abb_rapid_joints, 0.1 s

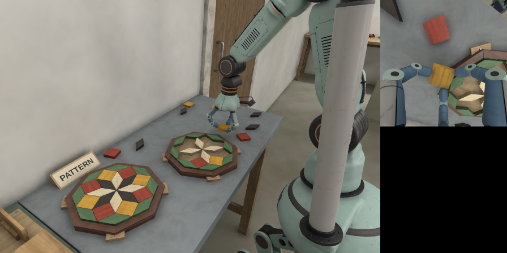R joints -2 5 129 -1 35 -100, 336 10 52, 1 0 -100, -21 98 -1, 47, tips 0 -32 135, 27 15 133, -27 15 132. Torso joints 216. Base. Camera -164 699 525, 62 -61 -49, -69 -72 3
MoveAbsJ [-1.8,5.3,128.6,-1.0,35.5,-99.6], vmax, fine, tool0;
g_MoveTo 46.8;
Set_thumb [0.0,-32.3,134.8];
Set_index [27.1,15.5,132.6];
Set_middle [-26.8,14.8,132.5];
Set_torso [216.4];
Set_base [0.0,0.0,0.0];

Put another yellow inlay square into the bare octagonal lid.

MoveAbsJ [-10.1,4.2,131.8,-2.9,33.8,-98.4], vmax, fine, tool0;
g_MoveTo 31.9;
Set_thumb [0.0,-29.5,133.6];
Set_index [21.4,12.9,129.8];
Set_middle [-22.0,13.7,130.5];
Set_base [0.0,0.1,0.0];
